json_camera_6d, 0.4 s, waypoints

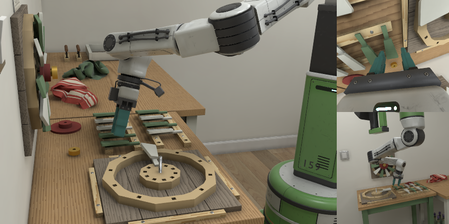R -139 52 1104, -23 97 3, 26 9 -96, 44. Base. Camera 483, 2 -94 -33
{"arm": {"position": [-0.139, 0.052, 1.104], "rotation": [0.939, 0.212, 0.272, 0.259, 0.090, -0.962], "gripper": 0.044}, "base": [0.000, 0.000, 0.000]}

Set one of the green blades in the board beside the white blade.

{"arm": {"position": [-0.139, 0.070, 1.110], "rotation": [0.939, 0.212, 0.272, 0.259, 0.090, -0.962], "gripper": 0.044}, "base": [0.000, 0.000, 0.000]}
